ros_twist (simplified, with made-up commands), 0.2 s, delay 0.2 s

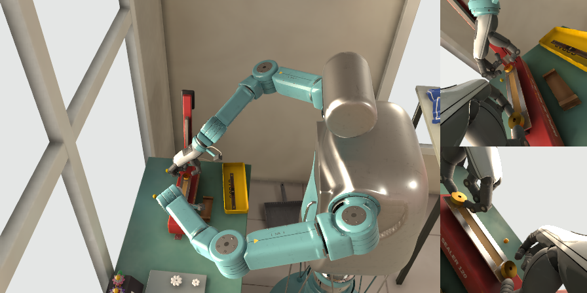R 548 -173 880, 0 0 -100, 96 26 0, 23, tips 16 20 107, 17 72 108, 6 43 74. L 550 -19 874, 0 0 -100, -26 96 0, 10, tips 19 -29 107, 18 -64 108, 6 -45 62. Base. Camera 309 914 2119, 8 -71 -70, -99 -11 0

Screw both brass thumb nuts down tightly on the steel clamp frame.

right_twist: {linear: {x: 0.000, y: 0.000, z: 0.000}, angular: {x: 0.00, y: 0.00, z: 0.00}}
right_gripper: {position: 0.015}
right_thumb: {thumb_x: -0.001, thumb_y: 0.017, thumb_z: -0.008}
right_index: {index_x: 0.006, index_y: -0.031, index_z: -0.011}
right_middle: {middle_x: 0.000, middle_y: -0.001, middle_z: -0.006}
left_twist: {linear: {x: 0.000, y: 0.000, z: 0.000}, angular: {x: 0.00, y: 0.00, z: 0.00}}
left_gripper: {position: 0.000}
left_thumb: {thumb_x: 0.000, thumb_y: 0.000, thumb_z: 0.000}
left_index: {index_x: 0.000, index_y: 0.000, index_z: 0.000}
left_middle: {middle_x: 0.000, middle_y: 0.000, middle_z: 0.000}
cmd_vel: {linear: {x: 0.000, y: 0.000}, angular: {z: 0.00}}
